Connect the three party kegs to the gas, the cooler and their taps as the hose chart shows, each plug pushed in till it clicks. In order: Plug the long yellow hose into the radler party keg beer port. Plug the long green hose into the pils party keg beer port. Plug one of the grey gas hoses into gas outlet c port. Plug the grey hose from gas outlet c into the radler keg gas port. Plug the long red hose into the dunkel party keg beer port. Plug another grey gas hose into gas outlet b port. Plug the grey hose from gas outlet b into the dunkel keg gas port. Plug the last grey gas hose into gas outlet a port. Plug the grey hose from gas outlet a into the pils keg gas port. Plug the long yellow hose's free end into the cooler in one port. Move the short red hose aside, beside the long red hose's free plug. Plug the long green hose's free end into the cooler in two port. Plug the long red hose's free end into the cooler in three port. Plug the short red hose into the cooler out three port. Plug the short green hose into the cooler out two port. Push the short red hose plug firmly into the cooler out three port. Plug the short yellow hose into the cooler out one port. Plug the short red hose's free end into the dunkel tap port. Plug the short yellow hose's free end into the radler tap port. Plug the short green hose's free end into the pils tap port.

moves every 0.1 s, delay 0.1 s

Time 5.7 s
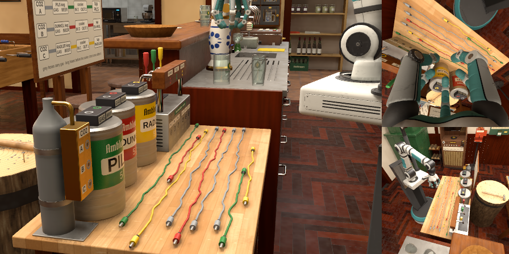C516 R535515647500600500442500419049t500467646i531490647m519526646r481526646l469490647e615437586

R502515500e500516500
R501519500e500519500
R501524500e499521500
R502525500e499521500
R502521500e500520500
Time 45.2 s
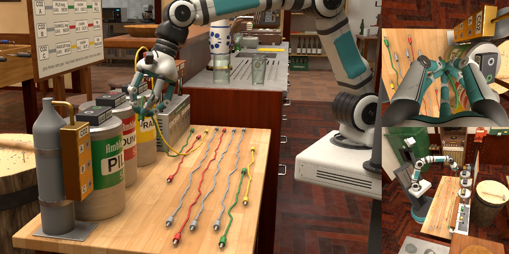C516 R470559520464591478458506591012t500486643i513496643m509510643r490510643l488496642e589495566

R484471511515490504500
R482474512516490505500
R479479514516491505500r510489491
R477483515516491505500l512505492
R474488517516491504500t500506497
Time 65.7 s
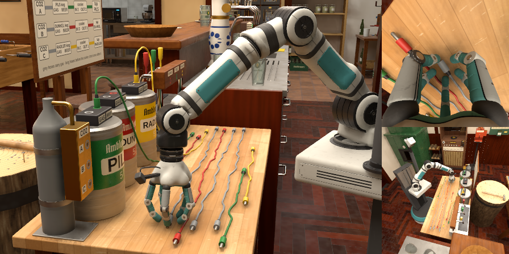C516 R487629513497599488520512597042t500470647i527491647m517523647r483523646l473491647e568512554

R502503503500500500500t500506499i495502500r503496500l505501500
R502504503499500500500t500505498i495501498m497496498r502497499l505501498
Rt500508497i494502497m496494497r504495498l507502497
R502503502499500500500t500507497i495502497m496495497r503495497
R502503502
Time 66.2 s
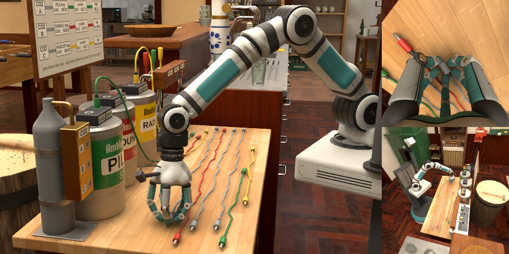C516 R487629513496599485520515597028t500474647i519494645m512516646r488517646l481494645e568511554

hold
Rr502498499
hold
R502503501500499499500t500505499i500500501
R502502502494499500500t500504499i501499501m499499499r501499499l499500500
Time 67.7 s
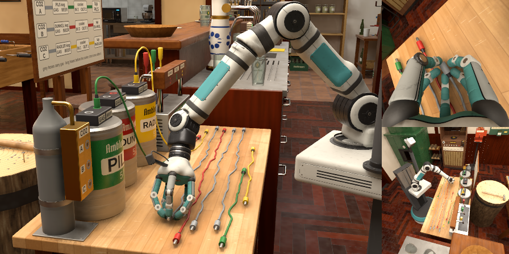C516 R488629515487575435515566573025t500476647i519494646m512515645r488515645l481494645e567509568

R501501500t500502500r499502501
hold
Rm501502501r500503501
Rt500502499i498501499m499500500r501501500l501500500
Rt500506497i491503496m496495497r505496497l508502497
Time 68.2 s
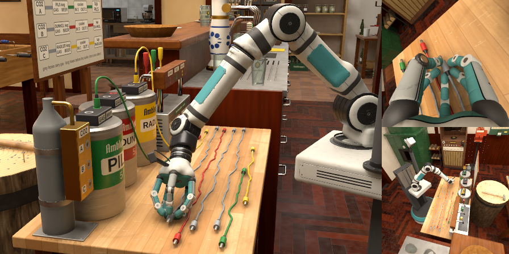C516 R487628515485569429514573567023t500478646i520493646m511514645r488514645l481494645e565510570

Rt500511494i485505491m491489492r509490492l515505492
Rt500512494i484505491m490488491r511488491l516505490
Rt500508496r509491493l512504492
Rt500505497i490504494
Rm490491492
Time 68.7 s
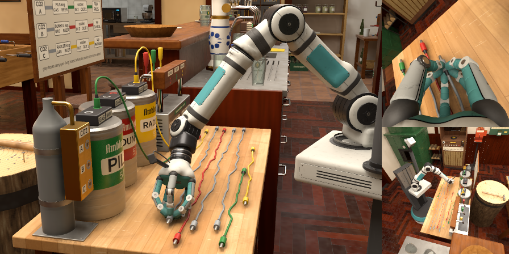C516 R487629515485568429514573567011t500486642i512496642m510509643r491510642l488496642e565511570

Rl511505493
hold
Rt500504498
R501498500
R501495500i491504494
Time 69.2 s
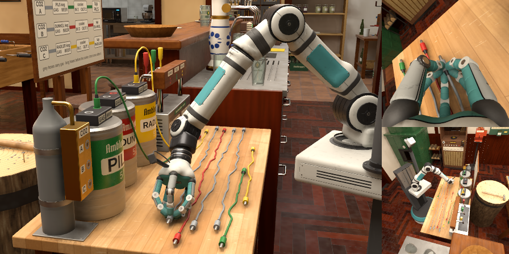C516 R487629515485568428514573567011t500486642i512496642m509509642r490510642l488496642e565511570

R501490500r509492493
R501484500
R501478500
R501475500m489491492
R501476501
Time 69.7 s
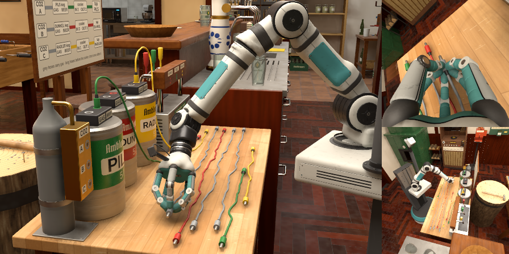C516 R487623515485568428514573567011t500486642i512496642m509509642r491510642l488496642e568508570

R501484501
hold
Ri491505495m489492492l511506493
hold
Ri491505494r510492493
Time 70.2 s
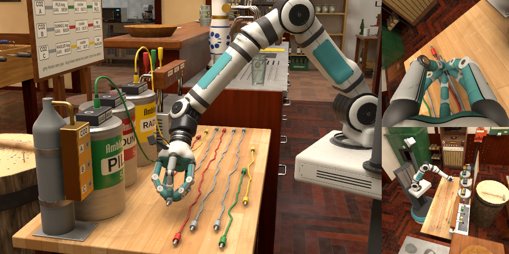C516 R487616515485568428514573567011t500486642i512496642m509510643r490510642l488496643e571505571

Rt500507497i489504493m491490492r509491493l512504492
R501496497500503500500
R500492491500509500500m490490492l513504492
R500488487500514501500
R500487485500517501500
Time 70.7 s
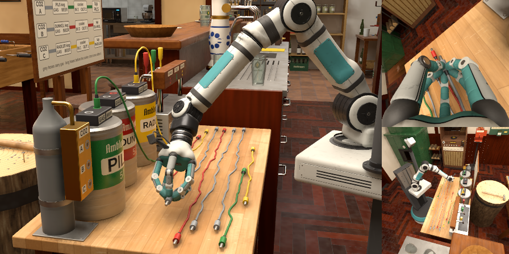C516 R487615513481568429518573566011t500487643i512496642m509510643r490510643l488496643e573503570

R499486485500519500500
R498486485499519500500
R497485485500519500500i488504493m490489492r510490492
R496486486501519500500
R495487488501519500500
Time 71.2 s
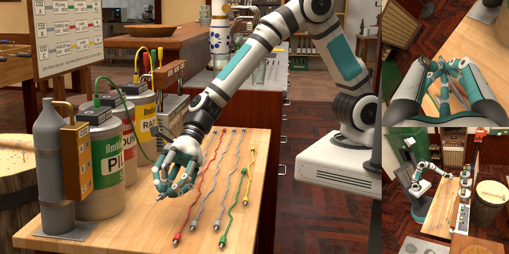C516 R485608506459568439539573556010t500487643i512496642m509510643r490510643l488496643e584497565

R493488489501519500500t500507496
R492489490501519500500r510490492l513505492
R491489491501519501500
R490491493501520501500m489489491
R490493493501520501500
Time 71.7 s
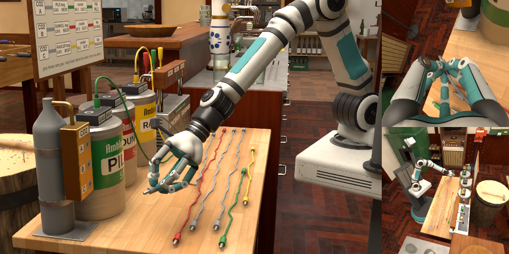C516 R480602500440569459556572540010t500487643i511496643m510509643r491510643l488496643e589495560

R489496494500519502500i487504492
R489497495500519503500
R488499497500519503500l514505491
R487499497499519503500r510489492
R486501498499519503500
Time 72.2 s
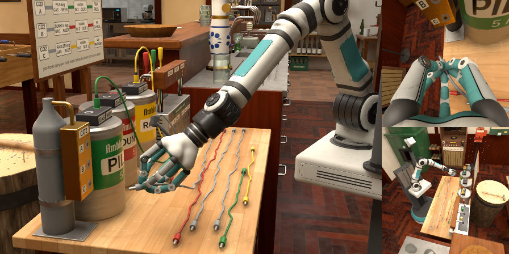C516 R473601498427567484564574518010t500487643i511496643m509509643r491510643l488496643e588498553

R485500499499519503500
R485500499499518503500m489489491
R485500500499516502500
R485500500499514501500
R484499501500512501500
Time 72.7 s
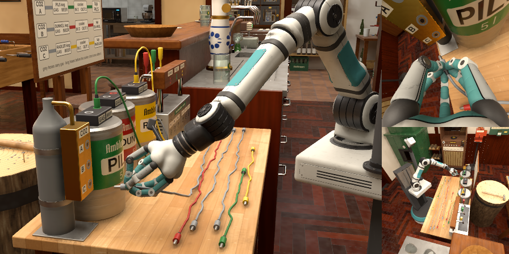C516 R464602498423563508563577494010t500487643i511496643m510509644r491509643l488496643e581506544

R484499503500508501500
R484499504
R486499504
R490498503
R494499502
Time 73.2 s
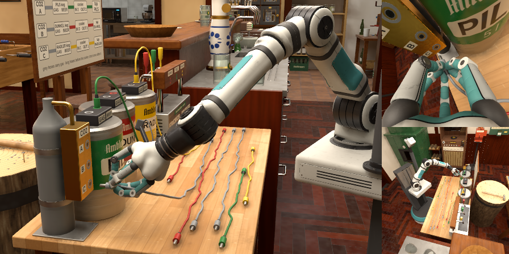C516 R455602499424563517561578486010t500487643i511496643m510509644r491509643l488496643e575512541

R497498501
R499499501
hold
hold
hold
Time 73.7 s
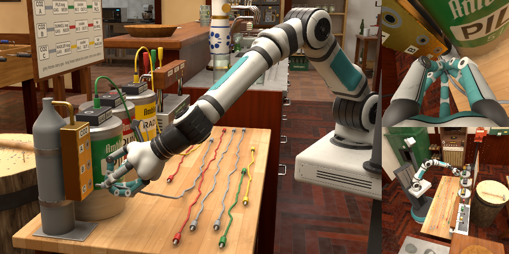C516 R453602500424563517561578486010t500487643i511496643m510509644r491509643l488496643e574513541

R496498502497502501500
R492497504495504501500
R493498504
R496498502499501500500
R498499501
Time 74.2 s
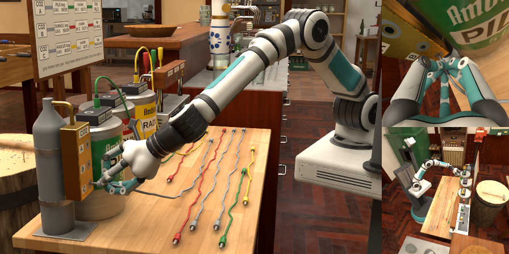C516 R450601501424563517560578481010t500487643i511496643m510509644r491509643l488496643e573513541

R498499501
R497499501
R497498501
hold
hold
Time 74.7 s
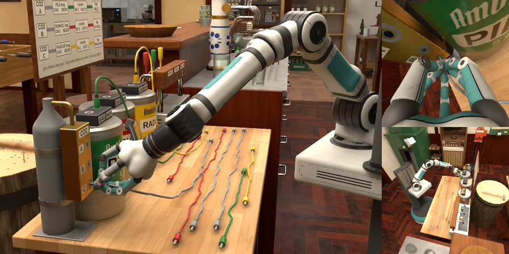C516 R449601501424563517560578481010t500487643i511496643m510509644r491509643l488496643e572514541

hold
R497499502
R493499503500500501500t500513492i480507485m484483484r515483485l521507485
R489500504500500502500t500514491i478508484m483481482r516481483l523507483
R488500504501501503500t500514491i478508483l523507482
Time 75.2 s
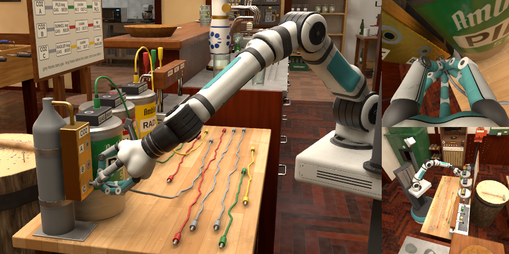C516 R448601501424563517560578481009t500488642i511496643m510509644r491510643l488496643e571515541

R489500504r516481482
R488500504500500501500
R489499504499500499500
R490497504499500497500
R490497504499500496500
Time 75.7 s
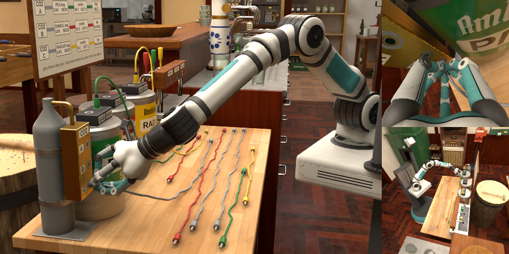C516 R445601502423562517559579481009t500490642i511497642m510510644r491510643l489497643e569517541

R491497504499500496500
R495498503499500499500
R499499502500500503500
R503499501
R505499501500500503500
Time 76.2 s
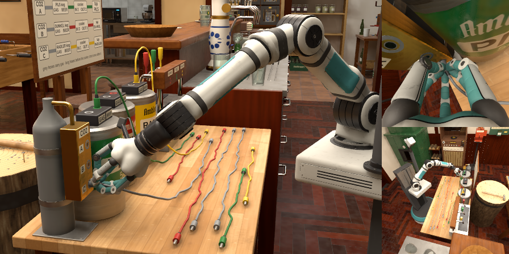C516 R445601502426565517562576480009t500490641i511498642m510510644r491511644l489498643e569517541

R505499501
hold
hold
R502499501t500510493i481506486m484483484r514483485l520506485
R501498501t500500499i493502495m492494494r506494494l507502495
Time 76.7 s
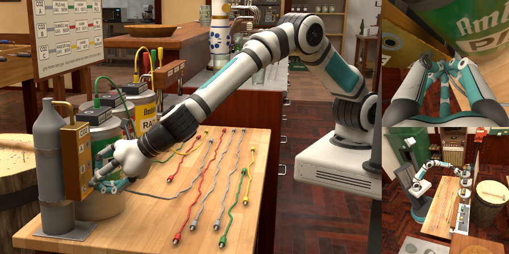C516 R446601502424563517560578481008t500490642i511497643m510509644r491510643l489497643e570516541

Rt500488504i509497502m502508501r497507501l491497502
Rt500484505i514495504m506513503r493512503l486495504
R502498500t500483505i516495504m507514503r493513504l484495504
Rt500492502i510497503r495509503l490497503
Ri504499501m502503501r498503501l496499501
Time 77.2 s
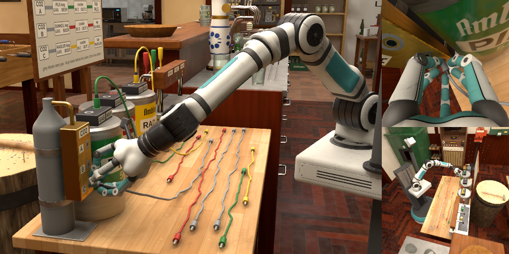C516 R446601502424563517560578480033t500475646i522493646m514519646r486519646l477493646e570516541

R501499501
Rm499499500r500499500l501500500
hold
hold
hold
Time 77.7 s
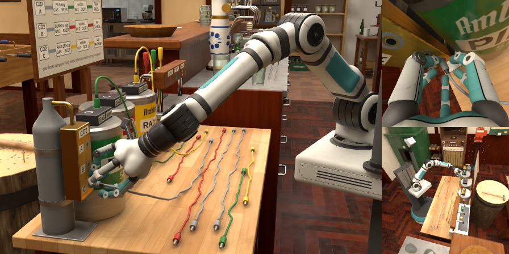C516 R446601502424563517560578480038t500474646i526492647m516522647r484522647l474492647e570516541

Rt500498501
R500500501
hold
hold
R500499501t500497501
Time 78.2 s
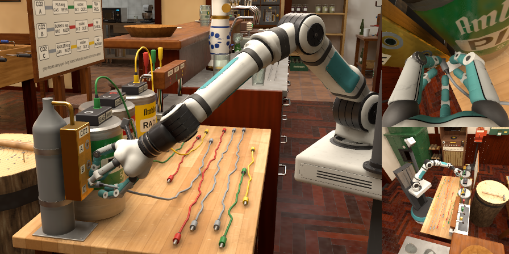C516 R446601502424563517560578480038t500474646i526492647m516522647r484522647l474492647e570516541

hold
R502497500t500493502i503499500m502502500r498503500l497499500
R507494500t500490502i505498500m503504500r497504500l495498500
R514488498t500489501
R520483496t500493500
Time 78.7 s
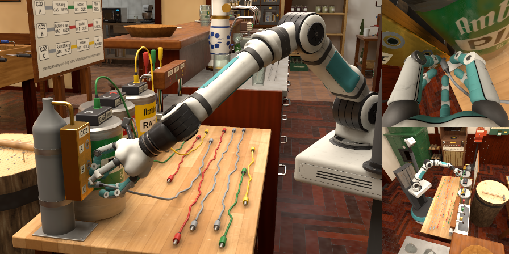C516 R447600502424563517560578480044t500469647i528491647m517524647r482524647l472491647e571515542

R526478494t500501499
R530475494t500504499
R529476497502497500500
R526480503505492500500
R523483509508488501500t500501500
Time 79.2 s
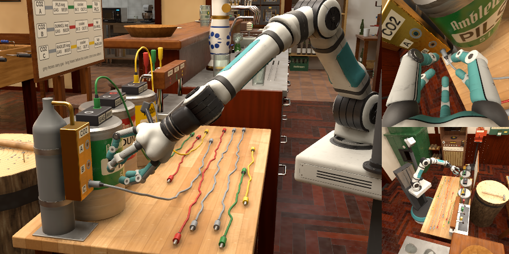C516 R460589499423562516560578482049t500466647i531490647m519526647r481526647l469490647e582505544

R523484512509486501500
R523485514510484501500
R522487515510484501500
R520489516510484501500
R518490517510484501500
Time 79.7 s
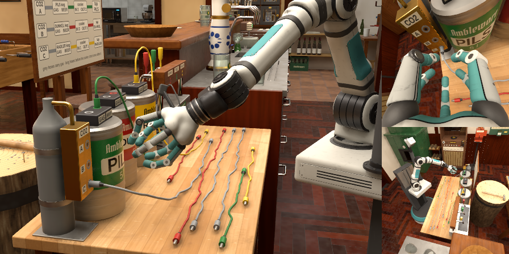C516 R472581505419559505559580512049t500467647i531490647m519526647r481526647l469490647e595494555

R516490518510483501500
R515491519510483501500
R514493520510484501500
R513494521510484501500
R513495522510484501500
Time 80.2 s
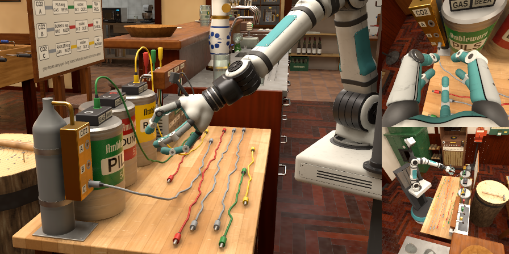C516 R481577514419557491548576544049t500467647i531490647m519526647r481526647l469490647e607488566

R512496522510484501500
R511497522510483501500
R510498523510483501500
R510499524509484502500
R510502525509484502500
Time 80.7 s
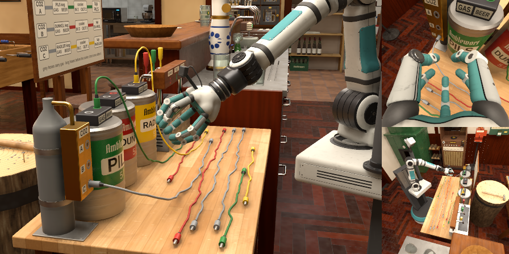C516 R487575525422559477528565570049t500467647i531490647m519526647r481526647l469490647e617486574

R509504525509483503500
R509505525509483504500
R509505525509484504500
R509505526509484504500
R508505526508483505500
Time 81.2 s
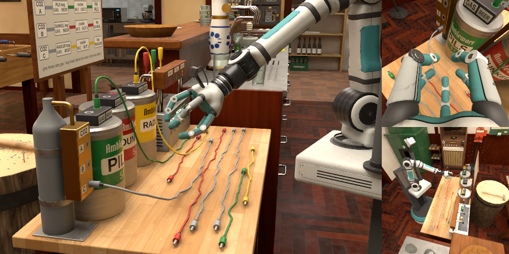C516 R492577538428560463500553585049t500467647i531490647m519526647r481526647l469490647e622485577

R508506527508483504500
R509507527509483504500
R510506527509484504500
R510506527509484503500
R510506528509483503500
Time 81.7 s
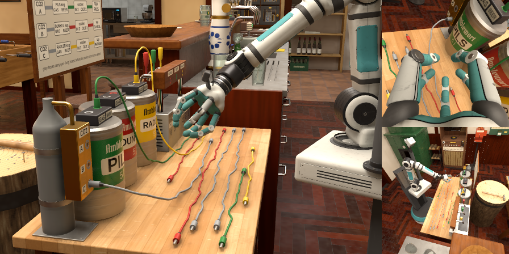C516 R497580552437561452469537587049t500467647i531490647m519526647r481526647l469490647e621485578

R510506528509483503500
R510505528509483503500
R510505529509483504500
R510505529509483504500
R510504529509484503500
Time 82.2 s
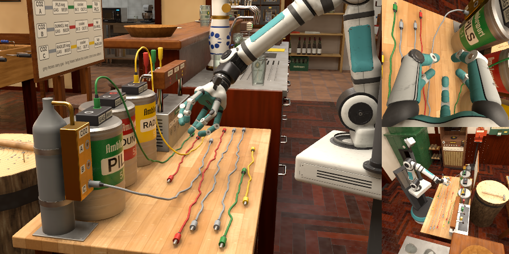C516 R502584567450566444440520577049t500467647i531490647m519526647r481526647l469490647e616486581

R510505529509484503500
R510505529509483503500
R511505529509483503500
R511504530509483503500
R511504530508483503500
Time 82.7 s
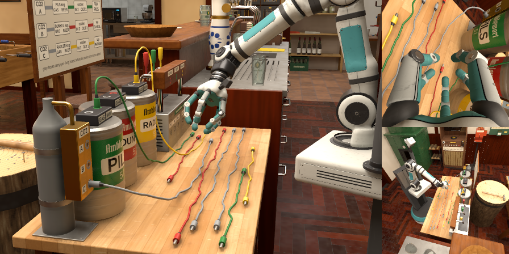C516 R508587583464573442418504557049t500467647i531490647m519526647r481526647l469490647e610487585

R511504530508483503500
R510505530509483503500
R510505530509483503500
R511504530509483503500
R511504530509483503500
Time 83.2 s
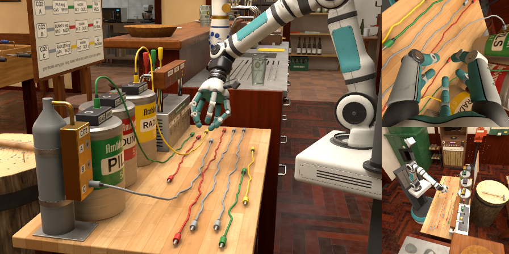C516 R514590599478580444404492527049t500467647i531490647m519526647r481526647l469490647e605489590

R510504530509483503500
R510505531508483502500
R510505531508483502500
R509505531509483503500
R509504530509483503500
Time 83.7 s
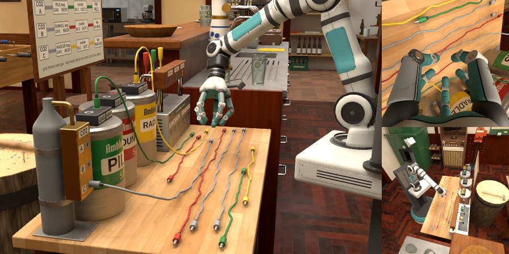C516 R519593616490587452401485493049t500467647i531490647m519526647r481526647l469490647e600491596

R509504530508483502500
R508505530508482502500
R507506531509482503500
R506506531509483503500
R506505530509483502500
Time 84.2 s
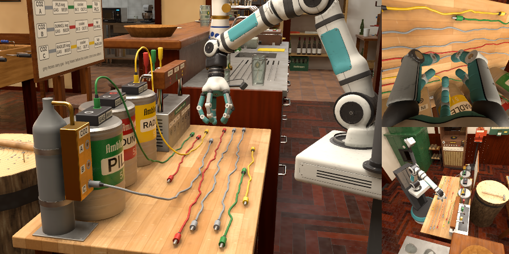C516 R523597633500593464410484459049t500467647i531490647m519526647r481526647l469490647e597493600

R505506530508483502500
R504505523506487502500
R503502511504494501500
hold
hold
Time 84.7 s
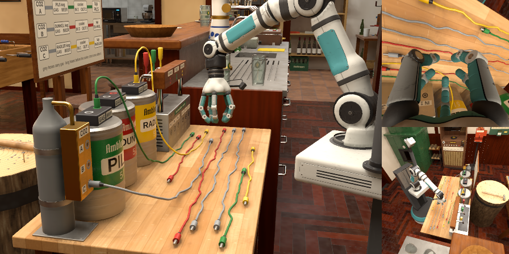C516 R525599646504597476424487437049t500467647i531490647m519526647r481526647l469490647e595495603

R501499500500500500500
R501501507502496501500
R502505519505489501500
R502507527507484502500
R501508530508482502500
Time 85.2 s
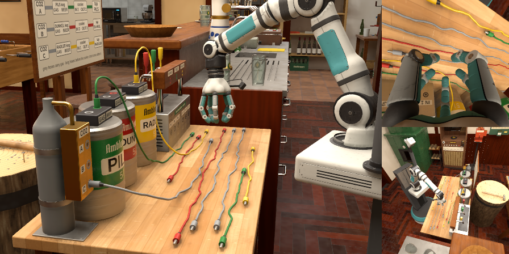C516 R526600650505598480429489430049t500467647i531490647m519526647r481526647l469490647e594496604

R500509529508482502500
R499510529508483502500
R498511528509483502500
R496512527509482502500
R495514525508483502500
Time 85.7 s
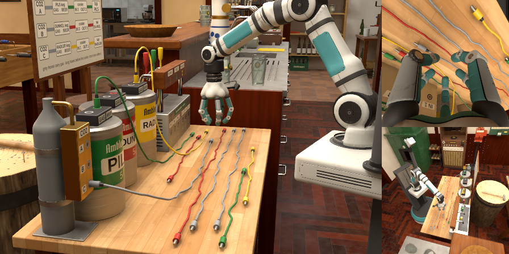C516 R525606666505600496456499410049t500467647i531490647m519526647r481526647l469490647e591499609

R494515523507485501500
R493513520507487501500
R493511515506489501500
R496512510504493501500
R499514505
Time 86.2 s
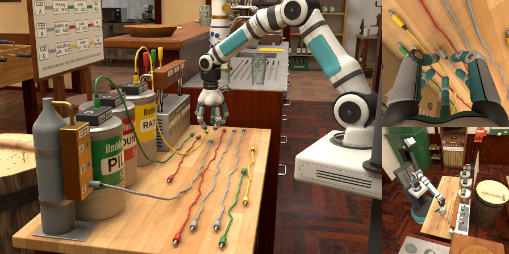C516 R521614679503600510482510402049t500467647i531490647m519526647r481526647l469490647e587503613

R501513502
R502510501
R501506501
R501502500
hold
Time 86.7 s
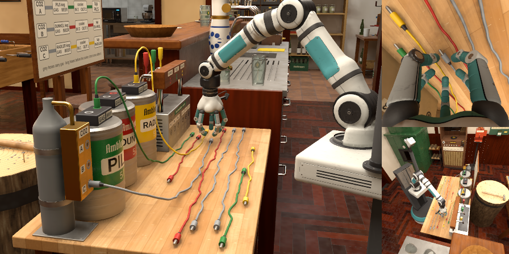C516 R521620680502599511484511402049t500467647i531490647m519526647r481526647l469490647e585505615

hold
hold
R501500500
R501500499
hold
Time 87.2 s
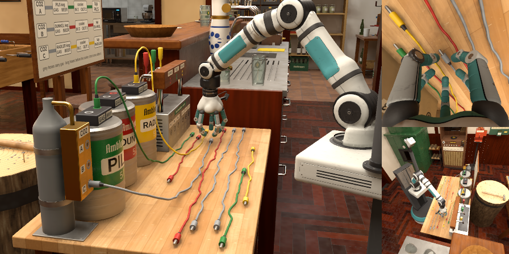C516 R521620680502599511484511402049t500467647i531490647m519526647r481526647l469490647e585505615

hold
hold
R503507499
R504516499
R503518500
